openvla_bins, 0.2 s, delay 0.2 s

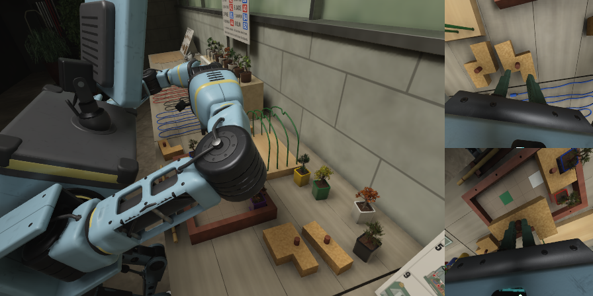R -27 -7 712, 8 82 56, 0 -56 83, 13. L -18 -151 1086, 9 83 55, -99 1 15, 34. Base. Camera 601, -8 -83 -56

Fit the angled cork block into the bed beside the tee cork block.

126 126 133 129 127 128 0 128 128 128 128 128 128 78 128 128 128
